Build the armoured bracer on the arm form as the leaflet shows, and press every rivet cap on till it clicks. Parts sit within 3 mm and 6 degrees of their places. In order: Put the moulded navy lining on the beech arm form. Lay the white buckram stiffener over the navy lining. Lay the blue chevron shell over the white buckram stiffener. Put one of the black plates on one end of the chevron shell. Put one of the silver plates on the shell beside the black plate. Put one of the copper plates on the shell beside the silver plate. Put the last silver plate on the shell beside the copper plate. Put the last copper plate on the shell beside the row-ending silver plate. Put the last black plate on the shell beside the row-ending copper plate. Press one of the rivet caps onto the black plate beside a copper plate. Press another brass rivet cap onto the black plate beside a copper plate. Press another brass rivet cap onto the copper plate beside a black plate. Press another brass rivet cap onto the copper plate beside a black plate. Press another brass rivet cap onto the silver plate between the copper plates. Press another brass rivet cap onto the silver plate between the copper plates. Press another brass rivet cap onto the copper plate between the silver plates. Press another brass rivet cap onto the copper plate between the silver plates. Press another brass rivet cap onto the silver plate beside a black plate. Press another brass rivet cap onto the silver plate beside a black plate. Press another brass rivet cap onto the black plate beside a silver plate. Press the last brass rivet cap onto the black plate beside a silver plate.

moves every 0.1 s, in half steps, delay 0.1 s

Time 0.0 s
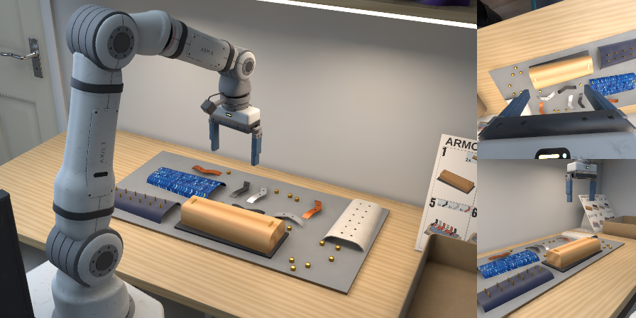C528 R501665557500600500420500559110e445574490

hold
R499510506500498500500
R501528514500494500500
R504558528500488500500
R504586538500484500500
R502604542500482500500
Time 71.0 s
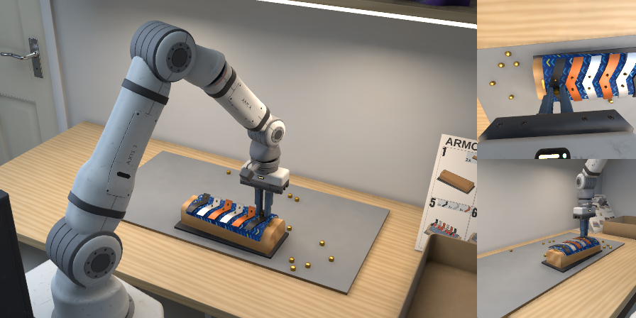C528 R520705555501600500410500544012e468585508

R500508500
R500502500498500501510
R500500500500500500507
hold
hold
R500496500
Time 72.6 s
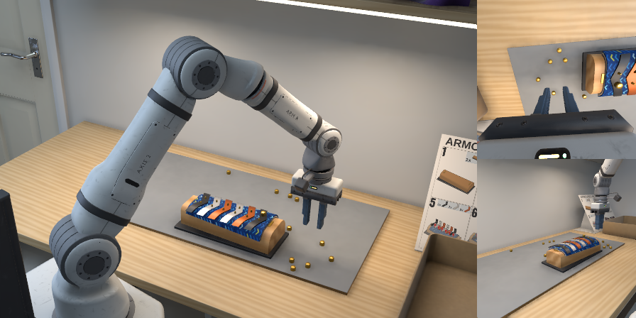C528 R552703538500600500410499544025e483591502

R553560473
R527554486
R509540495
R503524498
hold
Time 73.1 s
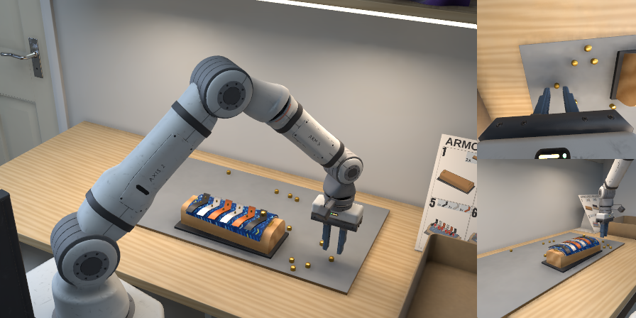C528 R562716533500600500410500544025e495600503

R500502500
hold
hold
hold
R498514501
R498528501
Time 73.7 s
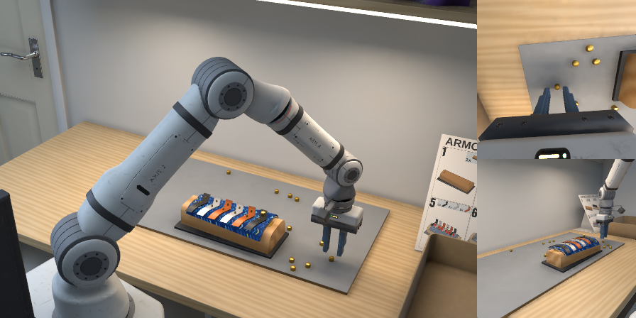C528 R562717533500600500410500544025e495601503

R498528501
R498518501500500500475
R500508500
hold
hold
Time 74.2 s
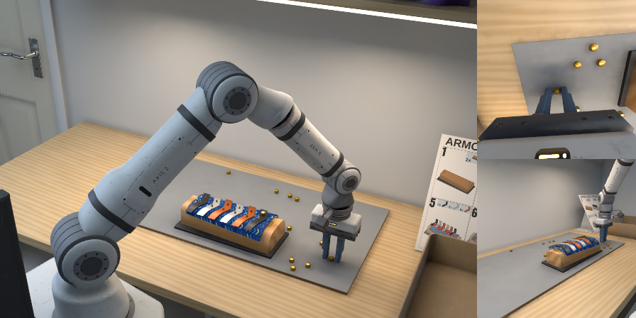C528 R561722534500600500410500544020e497603504

hold
hold
R500496500
R498480501
R494460502
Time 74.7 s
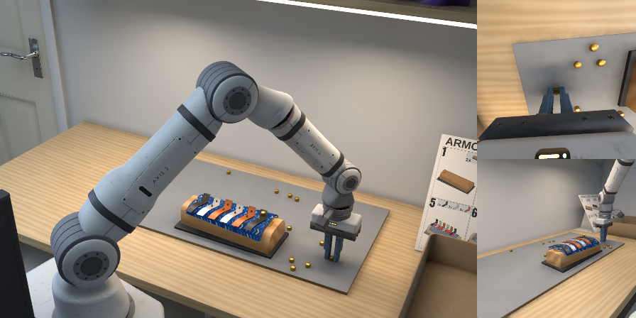C528 R561722533500600500410500544012e497603504

R478436507
R460422514
R437422524
R417436530
R400456535
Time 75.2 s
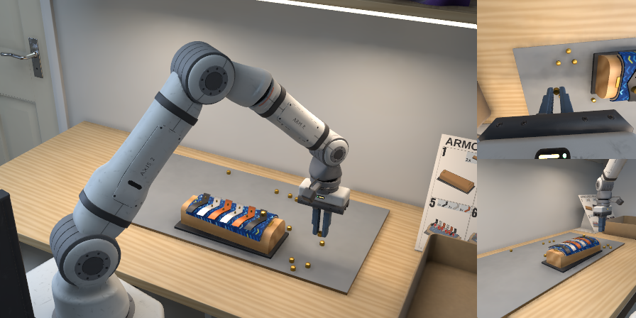C528 R551704537501600500410501544012e486593502

R393470539
R391484540
R396492539
R415500531
R441504522
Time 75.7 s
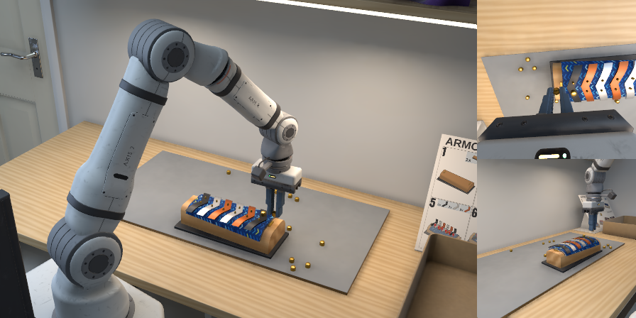C528 R524699548501600500410501544012e468583502

R466508512
R482510506
R492506503
hold
hold
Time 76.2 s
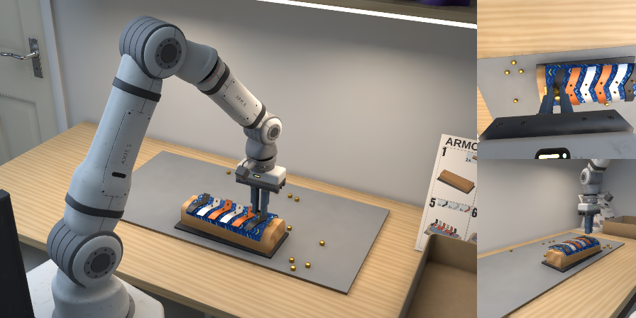C528 R517701550500600500410500544012e464582503

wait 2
R500508500
R499516498
R499520498
R500518500
R500516500
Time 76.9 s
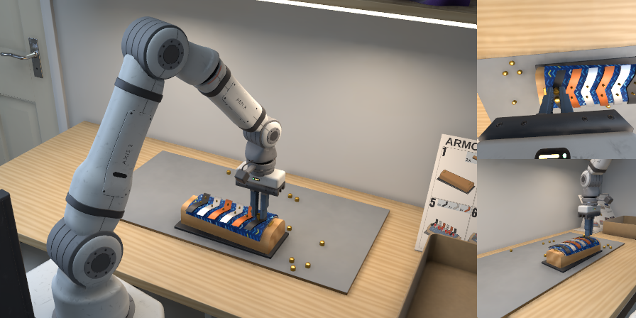C528 R517703550500600500410500544012e465583504

R500516500
R500512500
R500512500
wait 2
R500506500
R500502500498500501510
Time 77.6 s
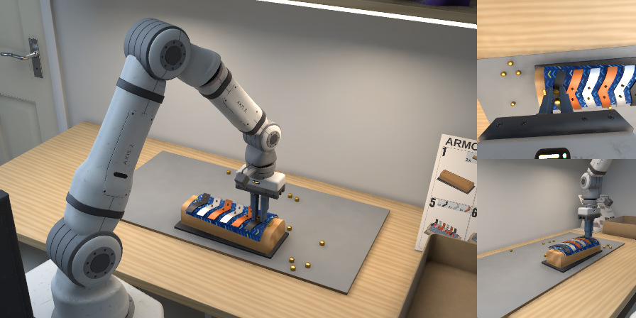C528 R517705550500600500410500544012e466583505

R500500500498500501507
R500500500500500500500
hold
R500496500
R502482499
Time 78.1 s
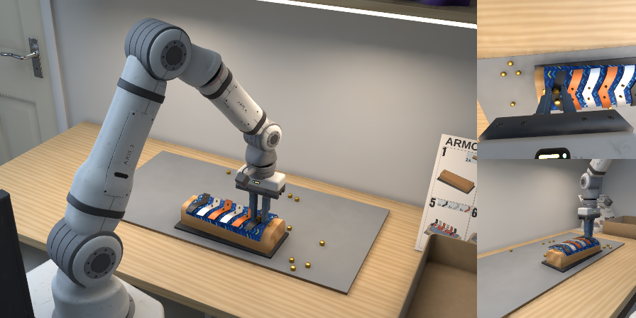C528 R517705550500600500410500544019e466583505

R507468499500500500506
R530468499
R558480500
R590494498
R608506498
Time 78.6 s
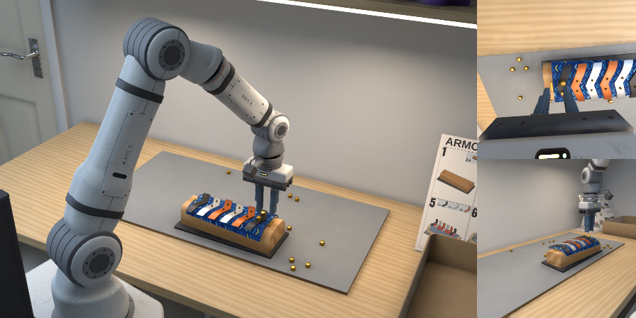C528 R523699550500600500410500544025e467583504

R613518497
R608532498
R593548498
R574560497
R547558498
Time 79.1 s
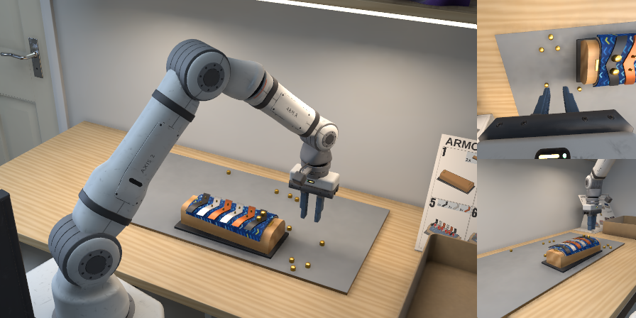C528 R551705549499600500410499544025e486595508

R523550500
R508534501
R503520500
R500510500
hold
